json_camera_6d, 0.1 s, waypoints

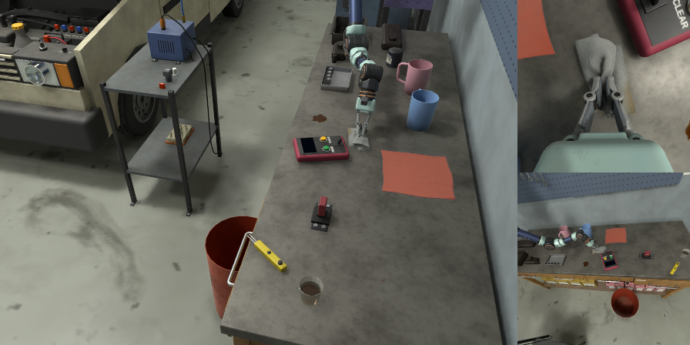R 407 -161 1743, -15 98 16, -95 -18 24, 7. Base. Camera 1911, -1 -76 -64
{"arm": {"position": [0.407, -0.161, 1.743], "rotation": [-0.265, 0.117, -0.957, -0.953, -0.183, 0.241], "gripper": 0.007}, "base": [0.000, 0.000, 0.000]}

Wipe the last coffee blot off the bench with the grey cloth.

{"arm": {"position": [0.382, -0.176, 1.769], "rotation": [-0.269, 0.121, -0.956, -0.950, -0.194, 0.243], "gripper": 0.008}, "base": [0.000, 0.000, 0.000]}
